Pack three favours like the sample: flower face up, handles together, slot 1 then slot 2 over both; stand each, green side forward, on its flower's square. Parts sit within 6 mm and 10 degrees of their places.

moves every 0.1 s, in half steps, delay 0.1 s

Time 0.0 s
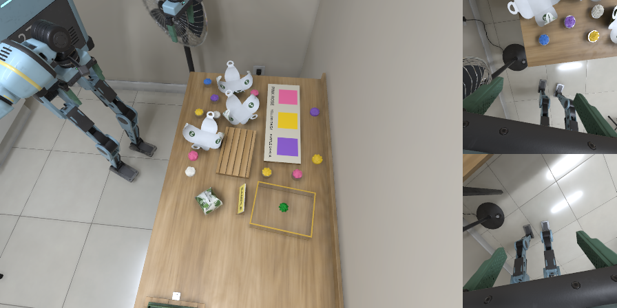C561 R373674409500600500456500410110e330629345 L449669474500600500456500410110e422615546

hold
B501499500
B505496502
B511493503
B517489505
B522486506
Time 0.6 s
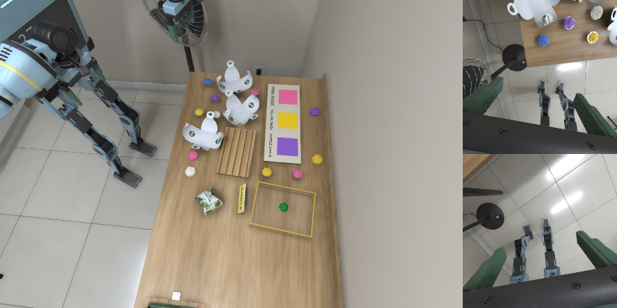C561 R374674407500600500456500410110e332629342 L450669473500600500456500410110e423615545

B527482508
B532479510
B536476511
B540474512
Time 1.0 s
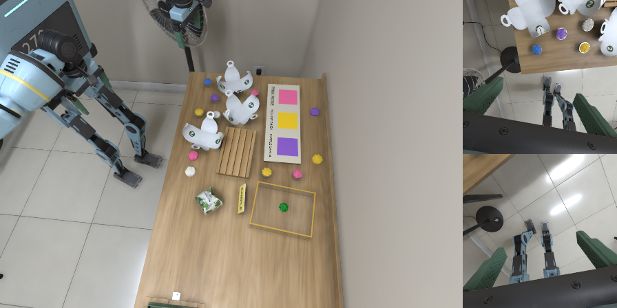C561 R382674397500600500458500409110e342629331 L457669465500600500459500409110e428615536

B544471513
B547469514
B550467515
B553465516
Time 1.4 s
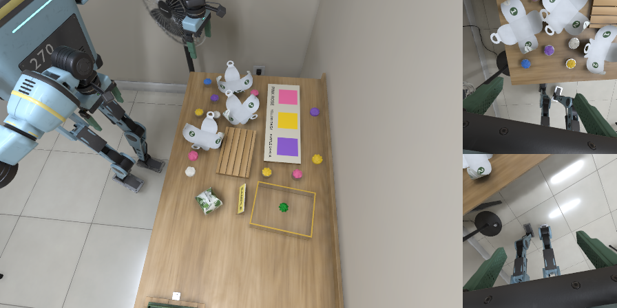C561 R397674380500600500462500408110e359629313 L469669451500600500462500407110e437615521

B555464517
B557464517
B558463517
B558462517
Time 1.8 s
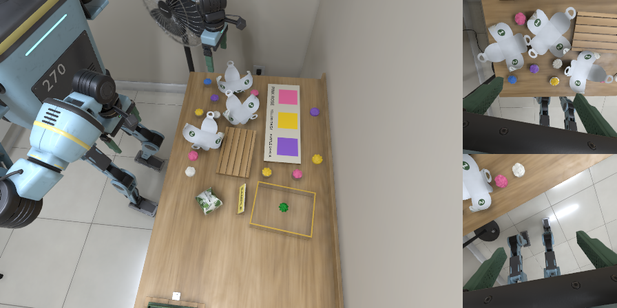C561 R416674360500600500467500406110e382629291 L484669434500600500467500406110e449615503

B558462517
B557462517
B556463517
B555465516
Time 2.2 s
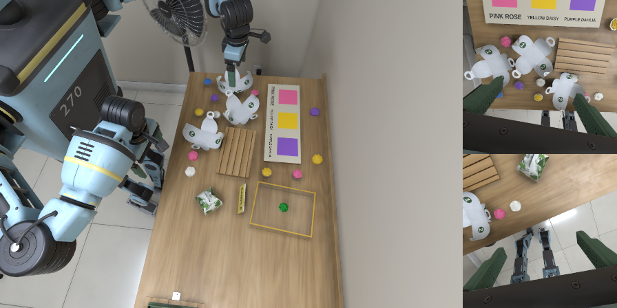C561 R437674340500600500472500404110e407629269 L502669417500600500472500404110e463615484

B553466516
B550467515
B547469514
B543472513
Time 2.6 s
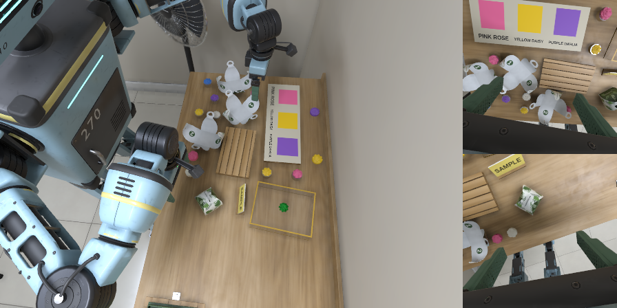C561 R458674323500600500476500403110e430629251 L519669403500600500476500403110e476615468

B539474512
B535477511
B531480509
B526483507
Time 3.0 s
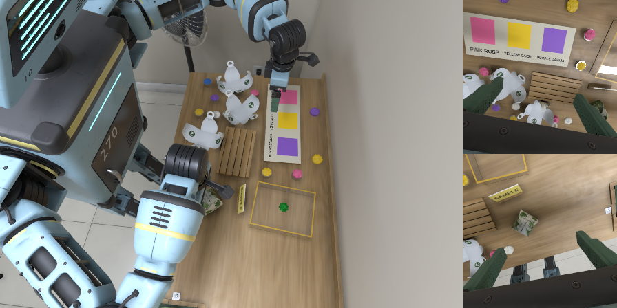C561 R474674310500600500480500402110e449629237 L532669393500600500480500402110e487615456

B521486506
B516489505
B510493503
B505497502
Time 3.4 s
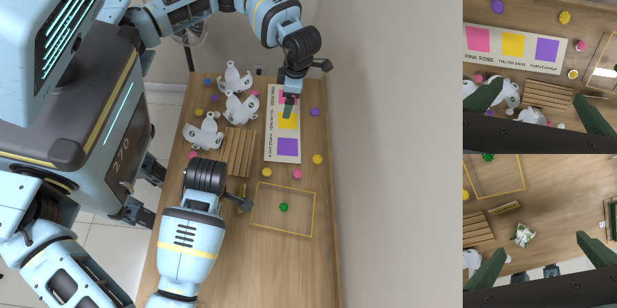C561 R483674303500600500482500402110e460629230 L539669387500600500482500402110e493615449

hold
hold
hold
hold
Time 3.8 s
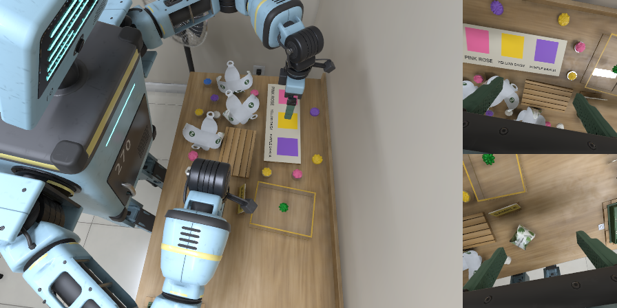C561 R484674303500600500482500402110e461629229 L540669387500600500482500402110e494615449

R508506491506502500500 L509516508499500498496
R513510483516504497500 L519534521498498494488
R524518469527506493500 L534558535499496490500
R534522456537508492496 L544574547498496488491
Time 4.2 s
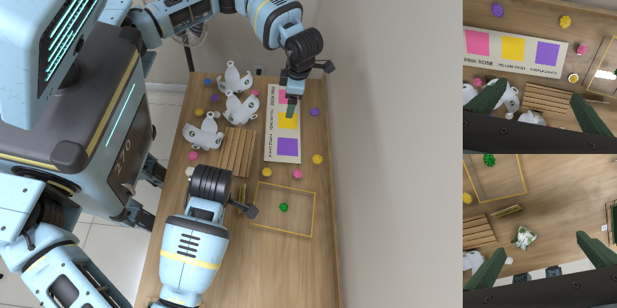C561 R485675301501600505481505402110e458631226 L542673389502600500483500401098e493617450

R540526447541510491500 L550584551498498486500
R542524447543510489495 L551586555498498486491
R542524449544510486500 L551588555498496486500
R542524447544510486500 L551586555497496484491
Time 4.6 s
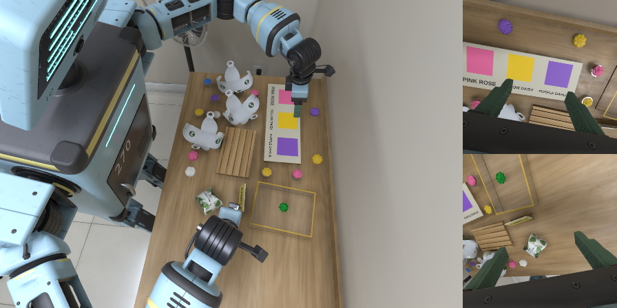C561 R493680291508594534476535410104e440638213 L552690400511599498485500401080e491625454

R541524445544510486500 L554578556497496484500
R543522444541510485496 L557570561497496484491
R544520446541510485500 L564558568497496484500
R540518449539508485500 L564544570500496485496
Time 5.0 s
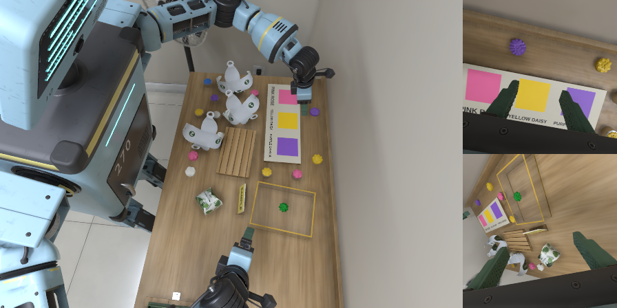C561 R503685279521576561475565428100e424642207 L563707412522598497488500401062e489633455

R530514461529506486500 L554526556498498488500e506512487
R519510473518506490500 L537514538499498492500e505506490
R508504487 L521504519e503502495
R501504497502500499500 L504504505
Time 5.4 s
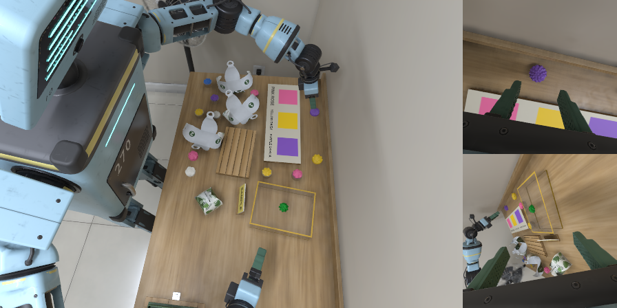C561 R510688271531558575478581446100e419647207 L575714425530595497490500401058e490636453

hold
hold
hold
hold
hold
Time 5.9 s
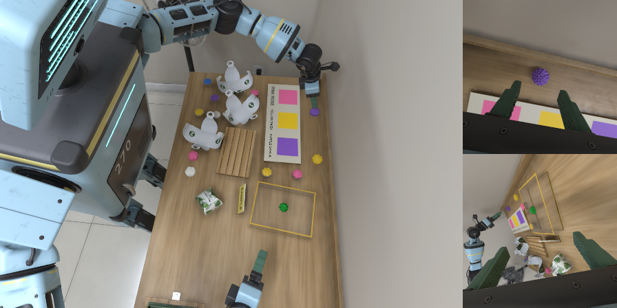C561 R510688270531557576478582447100e419647207 L575714426531595497490500401058e490637453

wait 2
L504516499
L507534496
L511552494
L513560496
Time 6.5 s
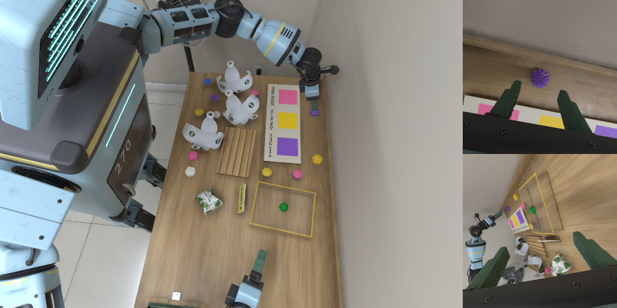C561 R510688270531557576478582447100e419647207 L576719425530595497490500401058e491639451

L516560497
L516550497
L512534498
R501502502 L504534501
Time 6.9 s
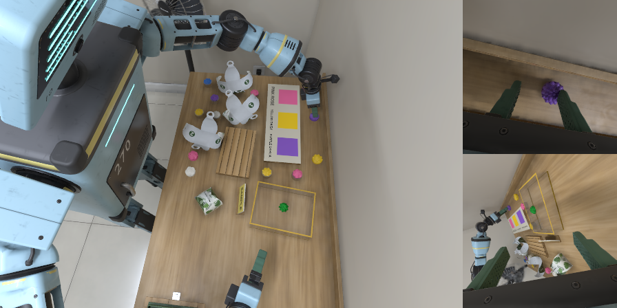C561 R509688270531557576479582447100e419647207 L580728424531595496490499401058e494645443

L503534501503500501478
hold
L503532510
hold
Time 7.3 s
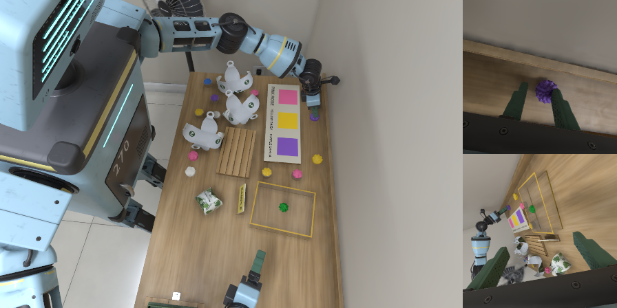C561 R509689270531557576478582447100e419648207 L580729422530595494489497401037e494647441

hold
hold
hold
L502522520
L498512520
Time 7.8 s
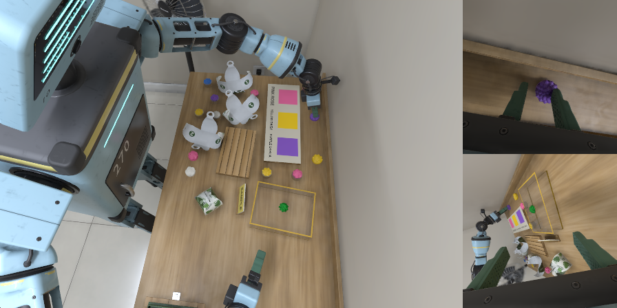C561 R509689270531557576478582447100e419648207 L580729422530595493489497401037e494647441

R505498503 L492494515
L485478507506496500515
L483466487504492499500
L484464469502490499522
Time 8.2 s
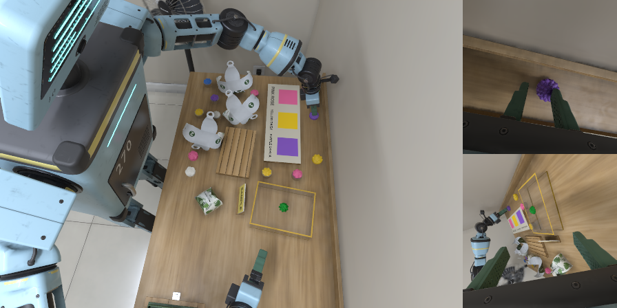C561 R510689271531557576478582447100e419648206 L578727424530595496490499400036e493644445

L488478470502490499500
L494490481500492500500
L495498491
hold
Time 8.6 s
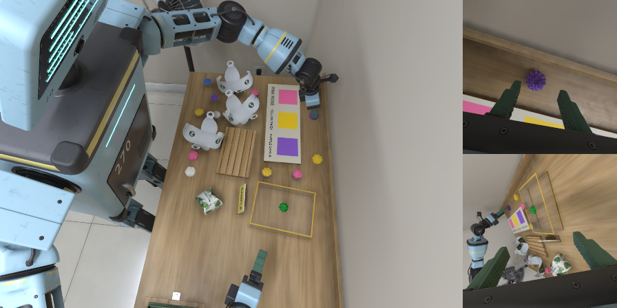C561 R510688270531557576479582447100e418647206 L576722418531595499497500400058e493641447

hold
hold
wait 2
L500504500
hold
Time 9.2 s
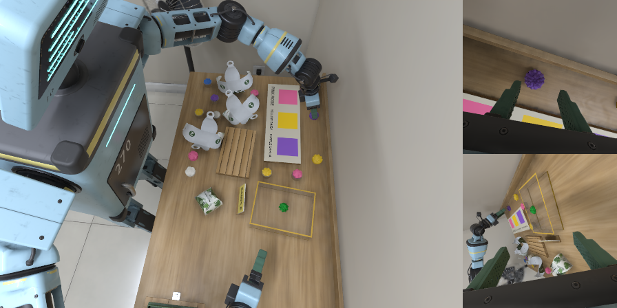C561 R510688270531557576478582447100e419647207 L576721418531595499498500400058e493640447

L498504501
hold
hold
hold
L505516509
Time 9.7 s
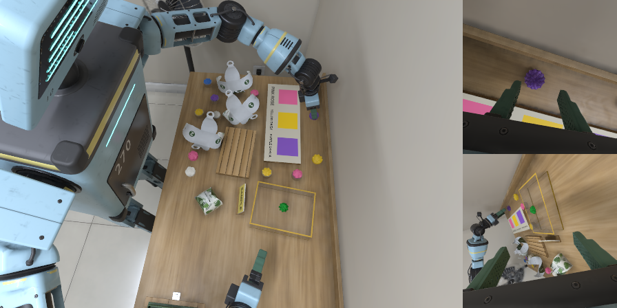C561 R510688270531557576478582447100e419647207 L575722418531595499498500400058e493641447

L509532516
L512546511
L514546504
L511536501
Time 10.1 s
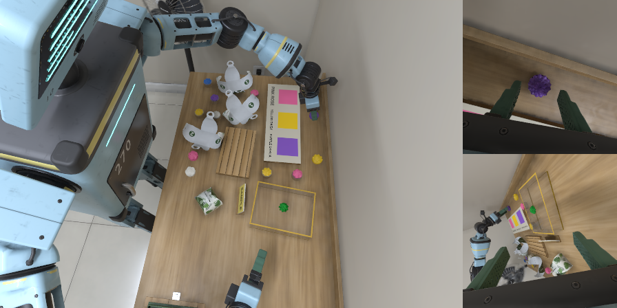C561 R510688270531557576478582447100e419647207 L577729420531595499497500400058e494644444

L506520498
L502508499
hold
hold
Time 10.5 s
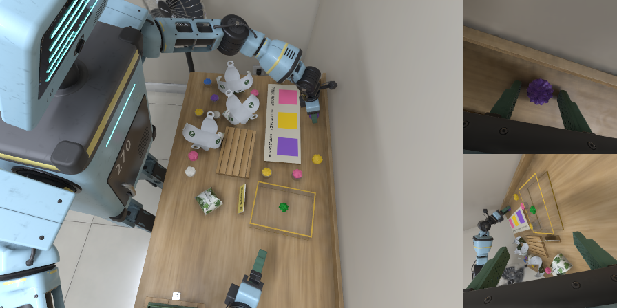C561 R510688270531557576478582447100e419647207 L579733420531595499498500400058e494648440

L499500498501500502478
hold
L502500499
hold
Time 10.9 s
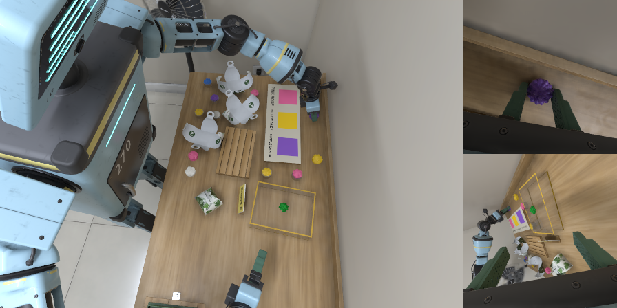C561 R510688270531557576478582447100e419647207 L579733420530595499497500400037e495648440

hold
hold
L500484500
L498464501
L497436503
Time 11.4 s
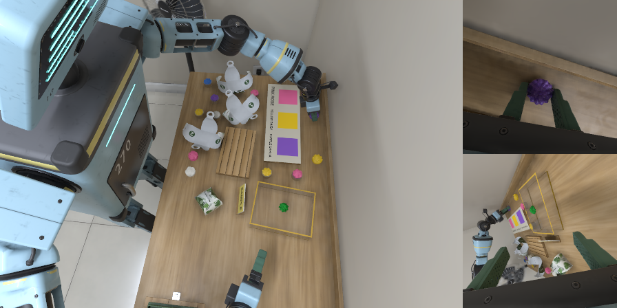C561 R510689270531557576478582447100e419648207 L579732420530595499498500400037e495647440

L489422506
L476424512500498500500
L458444520500496500500
L436466531500496500500
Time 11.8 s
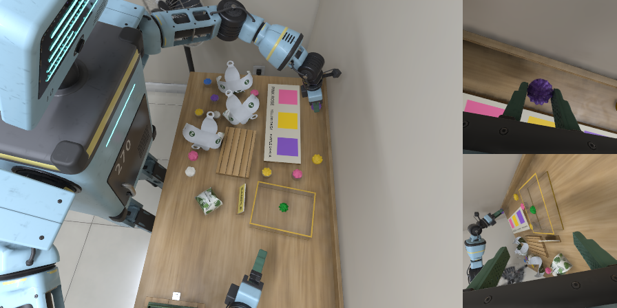C561 R510688270531557576478582447100e418647207 L576716421531595499498500400037e492638449

L420482540500494500500e445472576
L412492545500492500500e438476574
L409496544500492500500
L405500543501494502500
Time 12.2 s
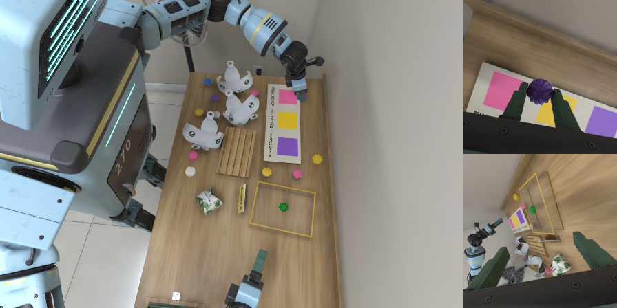C561 R510688270531557576479582447100e419647207 L560711429531595501503500400037e481632466

L405498545501494502500
L407498544500494500500
L407498544500492500500
L405498545500492500500
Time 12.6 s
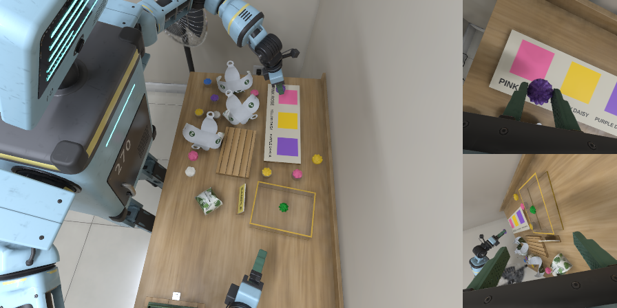C561 R510688270531557576478582447100e419647207 L540711439531595503508500400037e464630479

L407498544501492502500
L407498544501494502500
L407498544500494500500
L408498546500492500500
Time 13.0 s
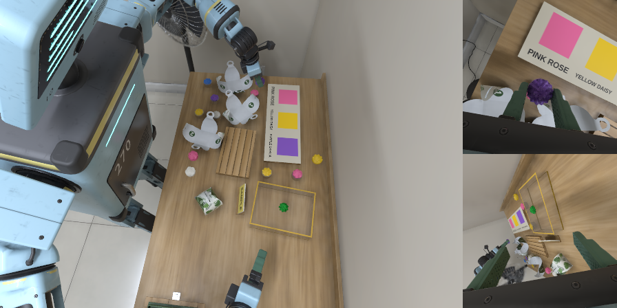C561 R510688270531557576478582447100e418647207 L519710449531595505514500401037e445626487

L407500544499492503500e406482513
L409498544498494501500
L414498540500494500500
L433498532
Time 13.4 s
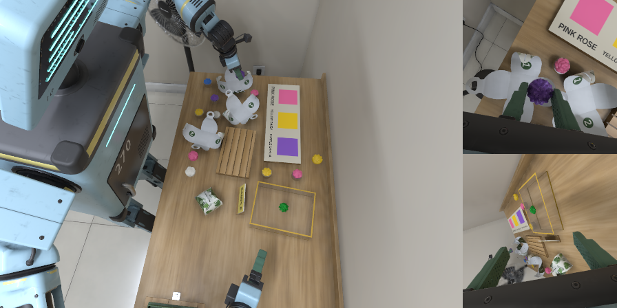C561 R510689270531557576478582447100e419648207 L499709458531595505519500402037e424621491

L456500520501496502500
L480500510
hold
hold
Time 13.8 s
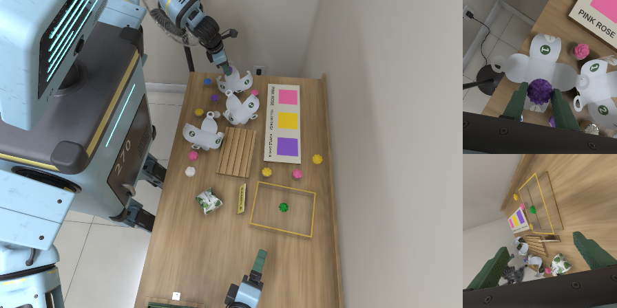C561 R510688270531557576478582447100e419648207 L488709463530595507522500402037e413618490

hold
hold
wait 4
L504510501
L506526500
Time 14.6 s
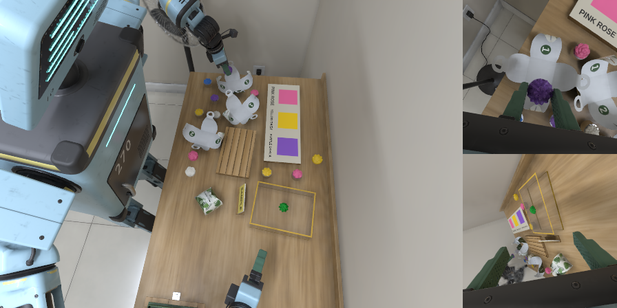C561 R510688270531557576478582447100e419648207 L489709463530595507522500402037e413618490

L513548500500498500500
L517562501e545522504
L520568502e551524503
L520562502e552520500
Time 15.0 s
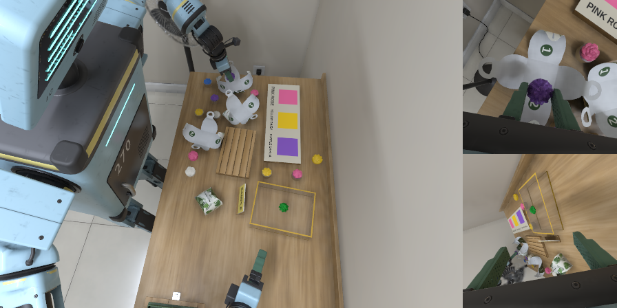C561 R510688270531557576478582447100e418647207 L492720464530595507523500403037e421621491

L515554501e547518497
L513540502499500498500
L507528502
L504512501500500500506
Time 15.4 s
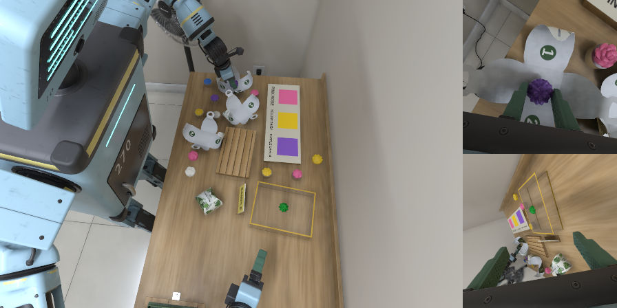C561 R510689270531557576478582447100e419648207 L495731464530595507522500403037e431625490

L501506502
hold
L500500500
L500498500
L500490500498498507500
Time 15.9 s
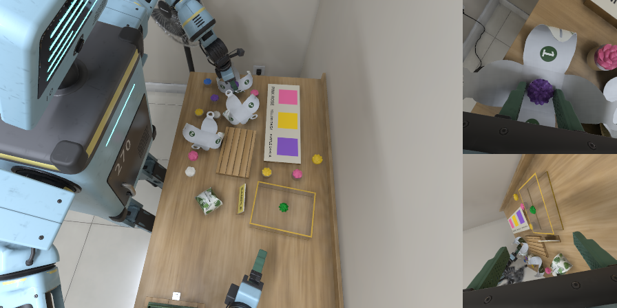C561 R510688270531557576478582447100e419647207 L495732464530595507522500403043e433625490

L501478502497500516510
L500462500494500527500
L499448498492500534523
L503440489494500533500
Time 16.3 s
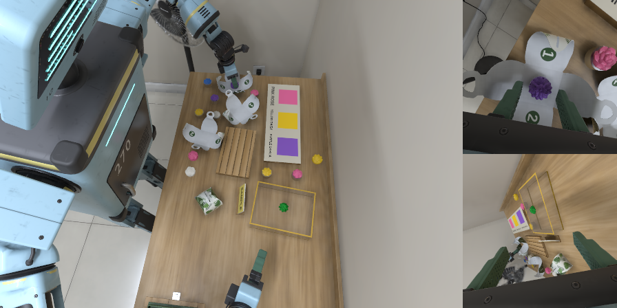C561 R510688270531557576478582447100e419647207 L495726464515599504523500403060e432625490

L504442480500500527519
L507452470507500517500
L510462465511500509523
L511478461514500504500
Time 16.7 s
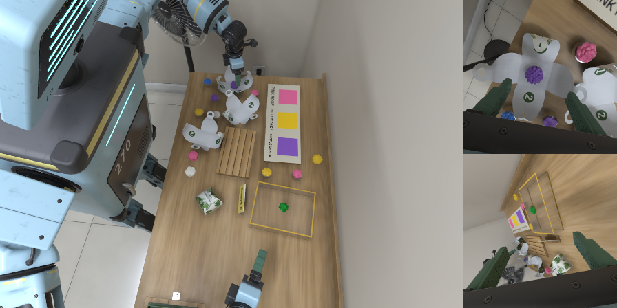C561 R510688270531557576478582447100e419647207 L496714460499600506523506403092e436624490

L511490463513500502511
L509498470509500503500
L506500479507500502500
hold
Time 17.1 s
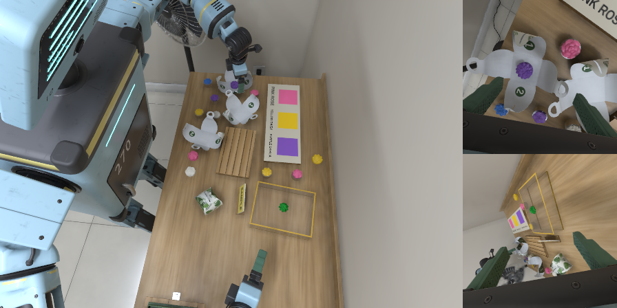C561 R510688270531557576478582447100e419647207 L499712452496599514523515404110e444626488

hold
hold
L500510500
L500522500
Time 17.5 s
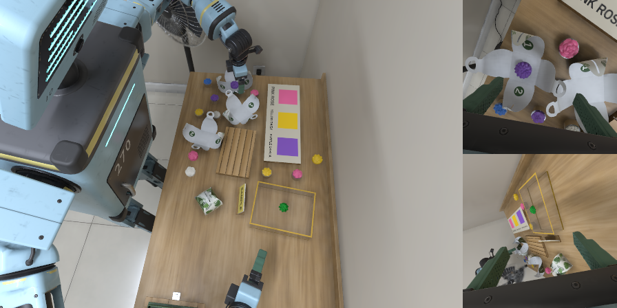C561 R510688270531557576478582447100e419647207 L499712452497599515523516404110e446626487

L501532502
L498538507
L494526521
L491508537
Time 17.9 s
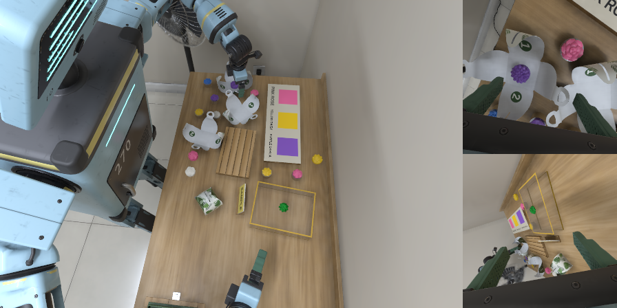C561 R510688270531557576478582447100e419647207 L498719453496599515522516404110e448628487

L487488552503500501500
L484480562504500501500
L485482566
L485490566498500501500
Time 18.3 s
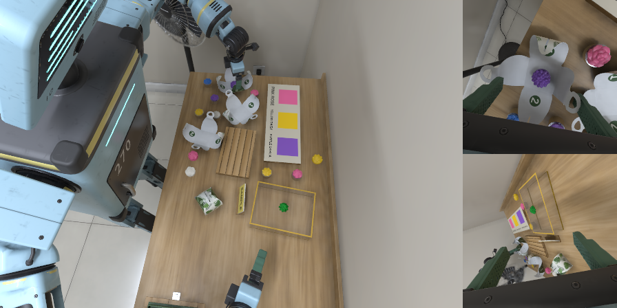C561 R510688270531557576478582447100e418647207 L495717465496598517522517404110e441626489

L487500559491500499500
L488510548484500495500e460496506
L493520530471500495500e461500504
L499524509464500493500
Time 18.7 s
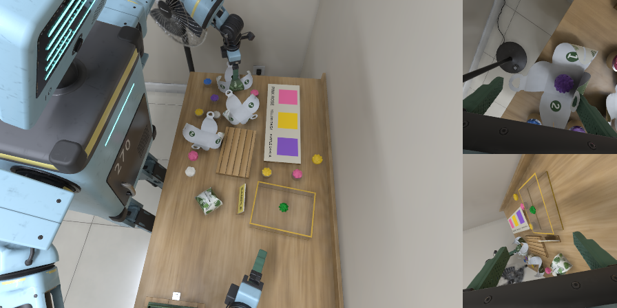C561 R510688270531557576479582447100e418647207 L493717476498600508523508403110e431623490

L503522489475500495500
L510504472
L508508460502500499500
L509510457509500501494
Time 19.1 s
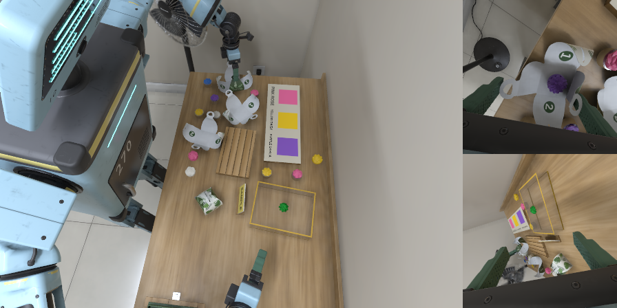C561 R510688270531557576479582447100e418648206 L494721473501600493523493403110e430624491

L510518459509500501500
L508528466509500501482
L504536480
L501538491503500501488
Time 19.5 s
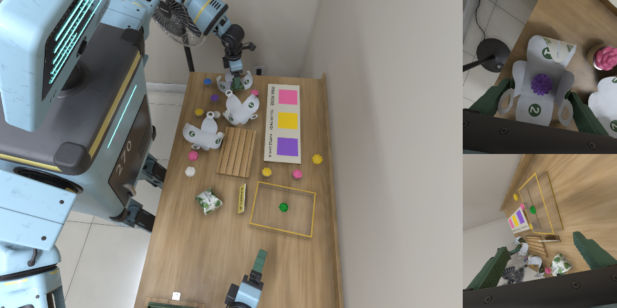C561 R510688270531557576478582447100e419648206 L495726465500600500523500403086e437626490

L501532497
L500520500500500500489
L500510500
hold
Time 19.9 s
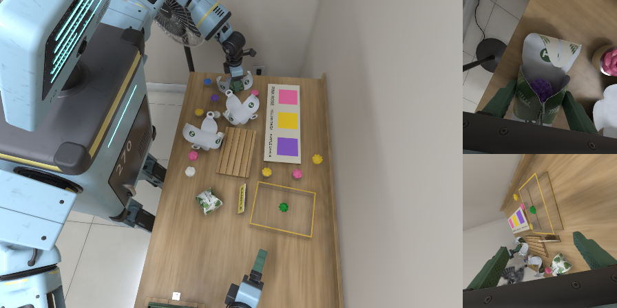C561 R510688270531557576478582447100e419648206 L496731464500600500523500403070e441627489

hold
hold
hold
L498486501
L500464500
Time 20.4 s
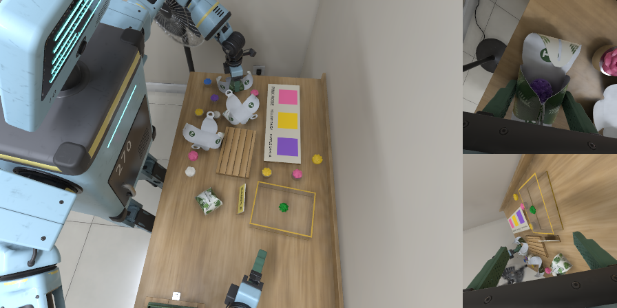C561 R510689270531557576478582447100e419648206 L495731464500600500523500403070e441627489

L503432497500498500500
L501412491500492500500
L506416473500474500500
L514434451500456500500
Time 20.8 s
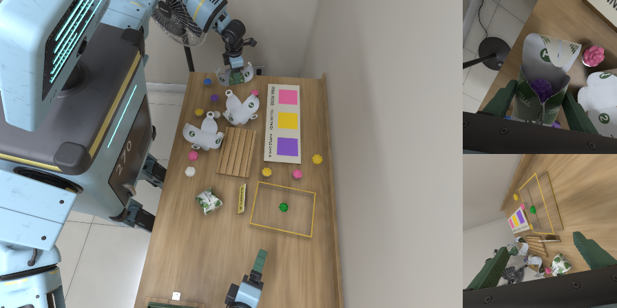C561 R510688270531557576479582447100e419648206 L496716463500600500528500404070e435624490

L521456428500440500500
L525470414498428501500
L526478410498420501500
L525480408500418500500e574506481
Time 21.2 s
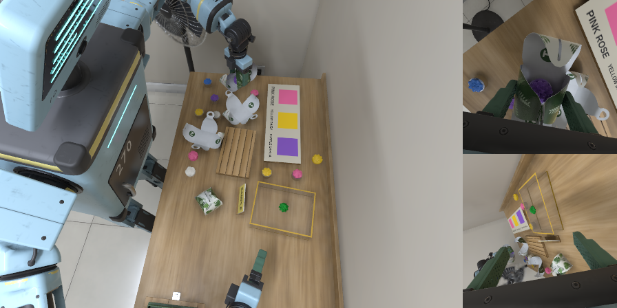C561 R510688270531557576478582447100e419648206 L501707447500600500569500427070e440625489

L527482405501418502500
L531478406500416500500
L525486406498416501500
L528480403497414499500
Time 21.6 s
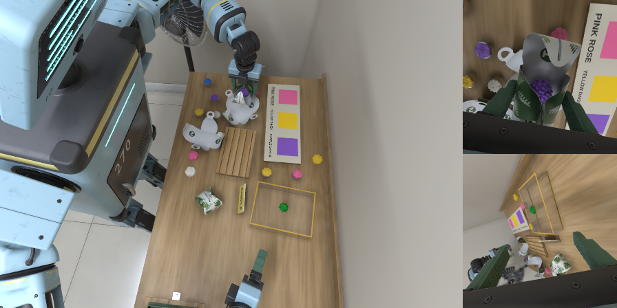C561 R510689270531557576478582447100e419647207 L507703426500600500598500480070e456626483

L527480401498412501500
L527480399500410500500
L530480396500408500500e582500434
L530480396498408501500
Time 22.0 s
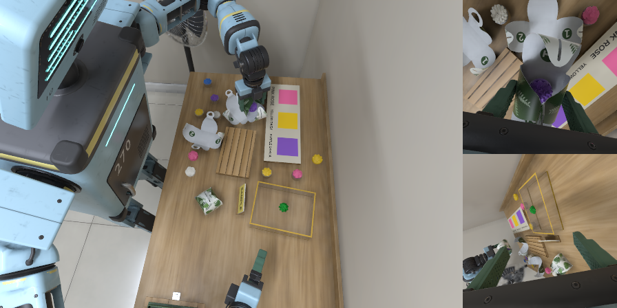C561 R510688270531557576478582447100e419647207 L512698404500600500589500545070e474628472

L530478396498410501500
L528478399500410500500
L528478399500408500500
L530478396500408500500e555496409
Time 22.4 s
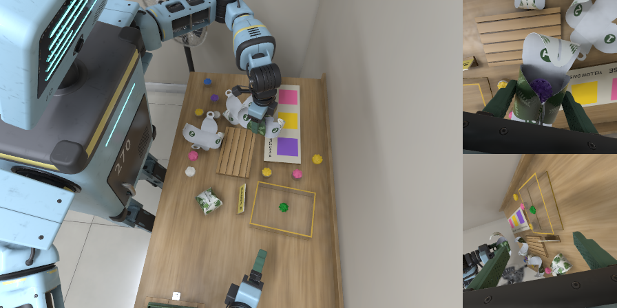C561 R510688270531557576478582447100e419647207 L519694382500600500541500591070e490628455

R502500506 L530480396500408500500e549492404
R508504518 L530480396500408500500
R517508539 L530478396499408498500
R530514566 L530478396499408498500
